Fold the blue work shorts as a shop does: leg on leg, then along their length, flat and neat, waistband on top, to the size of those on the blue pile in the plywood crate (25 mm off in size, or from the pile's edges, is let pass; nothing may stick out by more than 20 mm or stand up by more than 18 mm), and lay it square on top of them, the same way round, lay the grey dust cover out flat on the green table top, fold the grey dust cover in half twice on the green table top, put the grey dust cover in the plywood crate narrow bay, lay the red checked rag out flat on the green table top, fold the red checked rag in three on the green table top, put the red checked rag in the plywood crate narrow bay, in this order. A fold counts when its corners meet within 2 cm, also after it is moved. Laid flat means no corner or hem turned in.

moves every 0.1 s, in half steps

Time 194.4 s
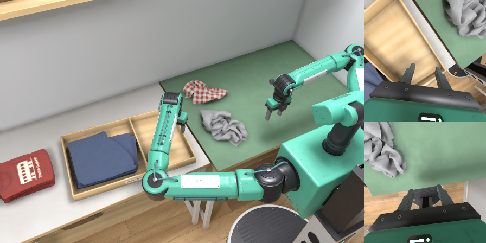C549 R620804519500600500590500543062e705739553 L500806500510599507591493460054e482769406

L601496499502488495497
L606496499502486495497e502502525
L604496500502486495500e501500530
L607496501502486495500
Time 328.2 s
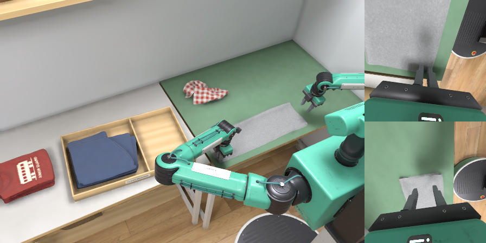C549 R673821550491599511543514411040e765748519 L554840484500600500543500410010e492763419

L503442507
L503444512500500500511
L504452516
L504458516500500500505
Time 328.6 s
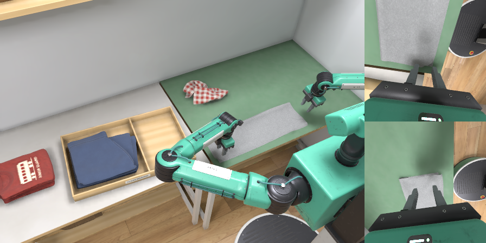C549 R673821550491599511543514411040e766748519 L555828487500600500543500410040e493758420

L504468514
L502478510
hold
L500496500
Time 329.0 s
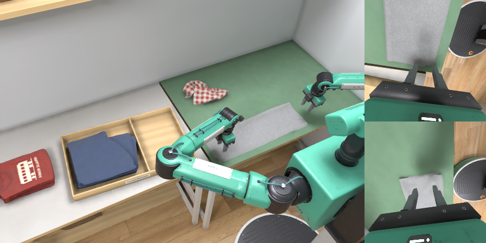C549 R673821549491599511543514411040e766748519 L555825489500600500543500410040e493756422

hold
L501498497
L501498497502500499503
L501502497502500495500
L503508497504500490506
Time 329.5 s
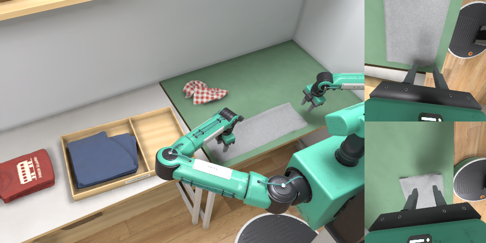C549 R673821550491599511543514411040e766748519 L555825489502600501543500410046e493756421

L505516496508498482500
L508520492512500476505
L508522492513500473500
L508522492515500472504
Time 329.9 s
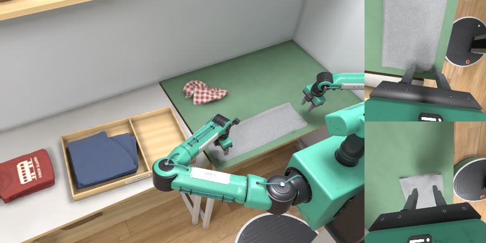C549 R673821549491599511543514411040e766748519 L557830488519598509543500410055e491761412

L508520492513500473500e491520452
L508520492513500475503e491516452
L507518495512500478500
L507516495511500478500
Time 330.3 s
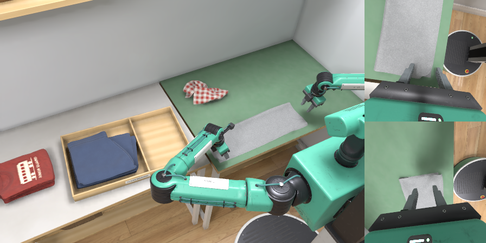C549 R673821549491599511543514411040e766749519 L558834487535592517543500410058e489765402

L505510496508500484500
L503506497506498489500
L503502497
L501500497501500497503
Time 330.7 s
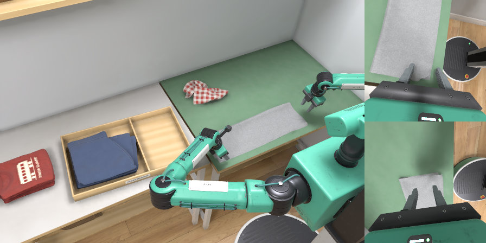C549 R673821549491599511543514411040e766749519 L559835487542588521544501410058e489768398

hold
hold
hold
hold
L501500497498500505494
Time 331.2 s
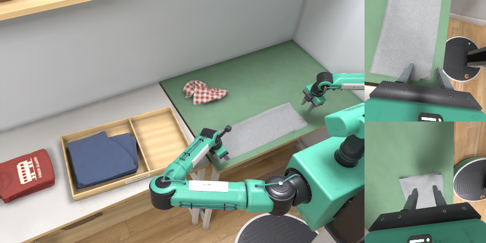C549 R673821549491599511543514411040e766749519 L559835487542588521544500410059e489768398

L499500498496500510482
L498500496492500516500
L496502495489500522489
L496502495489500526500
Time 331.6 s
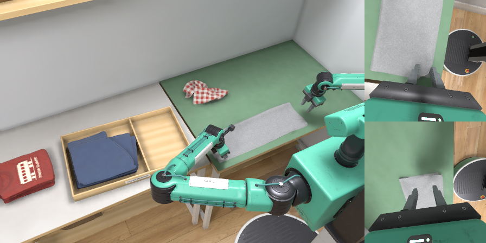C549 R673821549491599511543514411040e766749519 L558836486532593516544500410032e489766403

L496502495487500527489
L495502493487500527500
L495502493487500525489
L495502493487500525500
